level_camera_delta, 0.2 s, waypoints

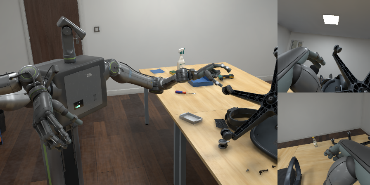R -229 418 843, 71 70 -7, -10 1 -99, 114, tips 18 -13 147, 25 124 148, 5 125 149, -15 125 145, -33 123 122. L 485 506 1658, 84 42 -35, -54 61 -58, 96, tips 18 2 148, 28 -112 149, 8 -113 149, -12 -48 79, -25 -46 71. Camera 963, -1 33 94, 100 4 0

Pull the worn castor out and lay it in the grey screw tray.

R500500500500500500500 L505539540496458515501t500500500m500500500r500500500l501500500
